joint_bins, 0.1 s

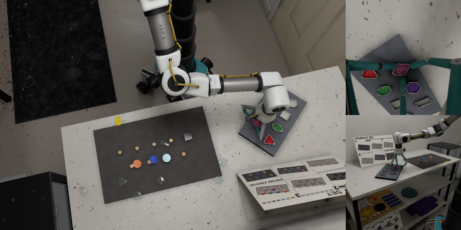R joints 41 27 -65 83 48 -83 -77, 569 -156 7, 0 0 -100, -58 81 0, 40, tips 0 -26 167, 23 13 167, -23 13 168. Torso joints 531. Base. Camera 544 -661 1242, -21 22 -95, 74 67 -1

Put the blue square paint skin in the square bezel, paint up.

128 132 129 134 130 124 127 57 128 128 129 128 128 128 128 128 128 128 128 128 128
